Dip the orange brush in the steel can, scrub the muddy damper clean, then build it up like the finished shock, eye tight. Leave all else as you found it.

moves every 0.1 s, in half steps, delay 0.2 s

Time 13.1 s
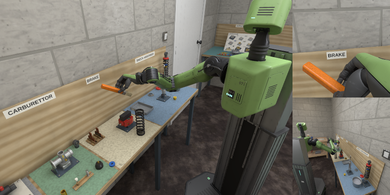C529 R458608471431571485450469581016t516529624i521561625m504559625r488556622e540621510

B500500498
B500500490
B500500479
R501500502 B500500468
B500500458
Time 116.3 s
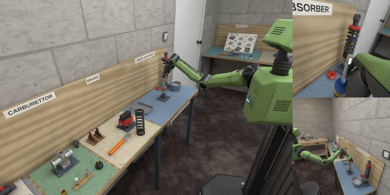C529 R534637594461592509522500597041t516510622i514590626m506544569r490541560e605628533

Rt500496499
hold
hold
R520494493504502499500t500508501i500491501
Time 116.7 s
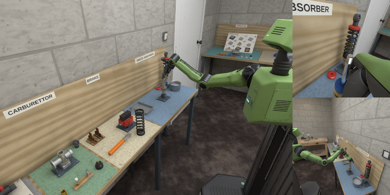C529 R534637594461592509522500597070t516489623i515605624m506544574r490540566e605628533

R541488483510506496500t500511502i500489502
R546492455511506498500t500513501i500488501
R537498423510502502500t500503501i500497501
R512506397507494505500t500506501i500493501m500500497r500500498
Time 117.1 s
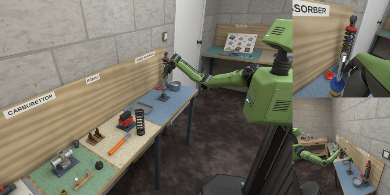C529 R538636592463592513524496597060t515495624i515597625m506544574r490540566e609630534

R489512386501486507500t500502500i500497500m500500499r500500501
R467514383494478508500t500500499i500499499m500500501r500500501
R453512385491474508500t500499499i500500499r500500501
R441508389490470506500t500501499m500500501
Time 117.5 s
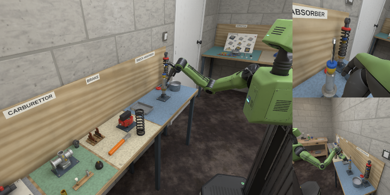C529 R542636573459590516521492597049t516502626i515589626m506544573r490540565e616640532

R436506392490466506500t500503500
R431504396491464505500t500503500i500495500m500500499r500500499
R428504398491462505500i500499500m500500499r499500500
R425500398493462504500m499500500r500500501
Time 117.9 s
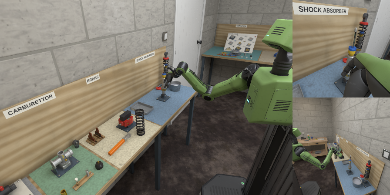C529 R531638549452588501500499600048t516503624i515589625m506544575r490540566e609647521

R427500397494462505500m500500501r500500501
R430498397495462507500
R431498396497464505500
R433498394497464505500
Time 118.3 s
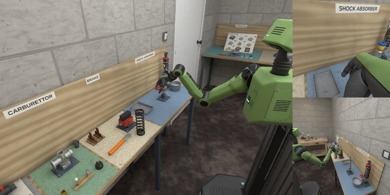C529 R517639527452586483473504596046t516504625i515588625m506544574r490540567e598650506

R436498392498464507500
R441498392499464508500
R447496393501466507500
R457496408500472506500
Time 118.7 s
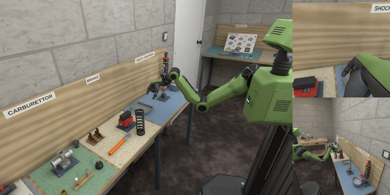C529 R503638504455584469448504585046t516505625i515588625m506544575r490540567e589650491

R468496427500480506500
R482498455500488506500
R490500477500494503500
hold
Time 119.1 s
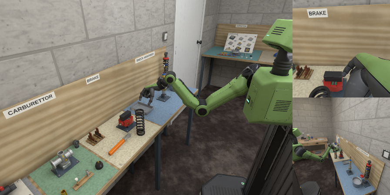C529 R494638484459582460431501572046t516505625i515588625m506544575r490540567e585649478

hold
R502500499500500500500
hold
R499502498
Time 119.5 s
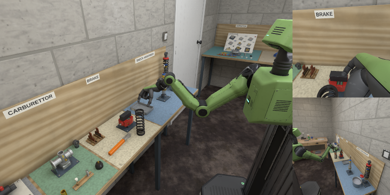C529 R493638481459581459429500570046t516505625i515588625m506544575r490540567e584649476

R492516491500498500500
R486530483500494500500
R480542477500494500500
R478544477500494500500
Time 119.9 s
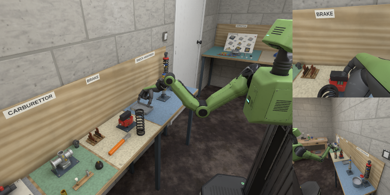C529 R492639481459581458428500570046t516505625i515588625m506544575r490540567e584649475

R483538480500494500500
R487528485
R491518489500498500500
R495512494500498500500
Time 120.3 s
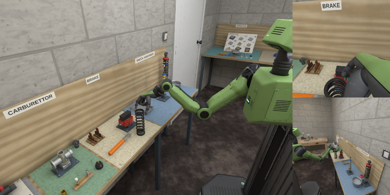C529 R488647476462581456425500566046t516505625i515588625m506544575r490540567e586651472

hold
hold
hold
hold
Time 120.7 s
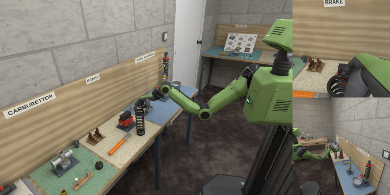C529 R487650474462582456424500565046t516505625i515588625m506544575r490540567e586651471

hold
R498498501
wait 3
Rt500504500i500495500
hold
Rt500504500i500495500
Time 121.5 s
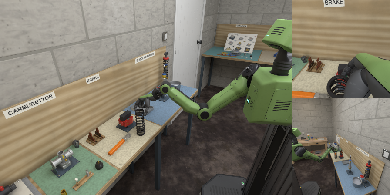C529 R487650475462582456424500565046t516505625i515588625m506544575r490540567e586651471

Rt499504500i500495500
Ri500495500
Rt500503500i500495500
Rt500503500i500501500
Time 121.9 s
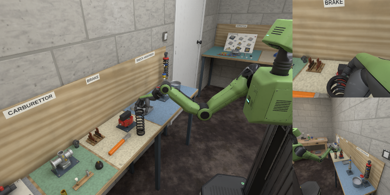C529 R487650475462582456424500565038t516509625i515582625m506544575r490540567e586651471

Rt500504500i500501500
Rt500504500
Rt500504500
Rt500502500i500497500m500500499r500500499
Rt501509499i501489499m500500497r500500498
Rt501517497i501481497r500500497
Rt501520497i502480497m500500497r500500497
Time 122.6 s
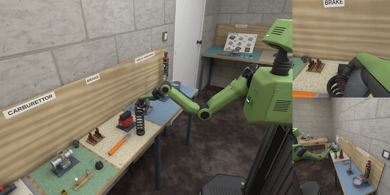C529 R487650475462582456424500565033t515515625i515581625m506544574r490540566e586651471

Rt501522496i502480497m500500497r500500497
Rm500500497r500500497
Rm500500497r500500497
Rm500500497r500500497
